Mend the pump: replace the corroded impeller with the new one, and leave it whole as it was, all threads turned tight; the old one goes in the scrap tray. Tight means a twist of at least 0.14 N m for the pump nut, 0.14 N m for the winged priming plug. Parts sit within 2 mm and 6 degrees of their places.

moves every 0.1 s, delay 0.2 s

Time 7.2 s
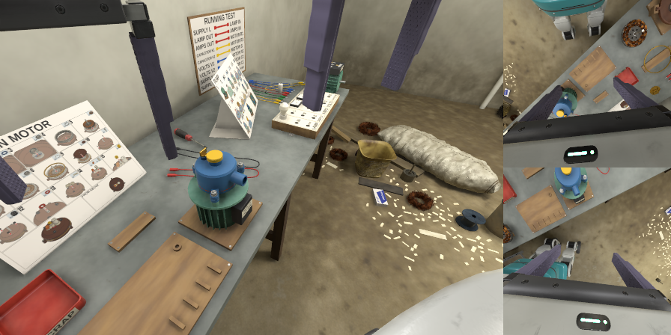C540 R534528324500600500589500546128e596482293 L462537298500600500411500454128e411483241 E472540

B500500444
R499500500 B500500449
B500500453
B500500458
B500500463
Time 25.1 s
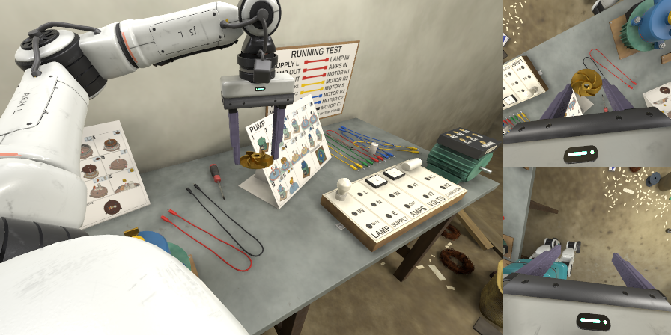C535 R597529223500600500567500425128e582482155 L503569359500600500402500480075e428517342 E548536

B497499576
B497499579
R500500500 B497500581
B497500581
L499500500 B497500581
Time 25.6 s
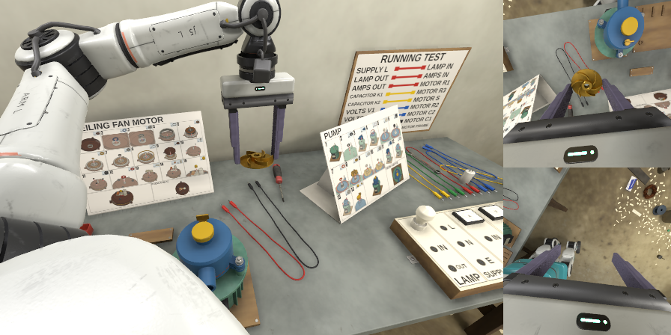C535 R597529223500600500567500425128e583482156 L503569359500600500402500480075e427517342 E548536

B497500581
B497500581
L500499500 B496500579
B496500576
B497499573
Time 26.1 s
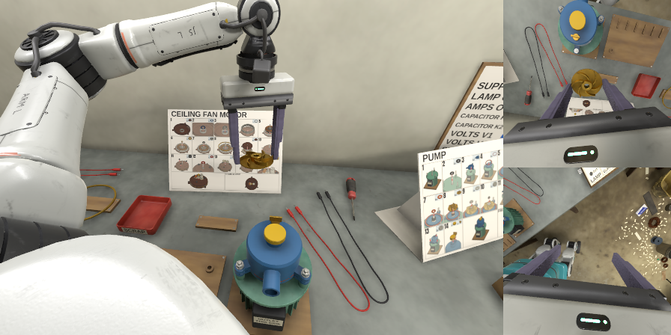C535 R597529223500600500567500425128e581482152 L503569359500600500402500480075e431518344 E548536

B498499570
B498500566
B497500561
B497500556
L501499499 B498500551
